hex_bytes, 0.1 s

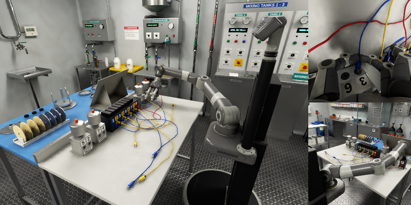R -19 629 1403, -23 90 -36, -40 -43 -81, 0, tips 0 -13 158, 30 95 176, 0 8 161, -30 95 176. Base. Camera 668, -1 42 91, 100 2 0

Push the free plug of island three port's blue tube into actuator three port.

7F681980270A804802FFF800800800800800800800800800800800800800800800
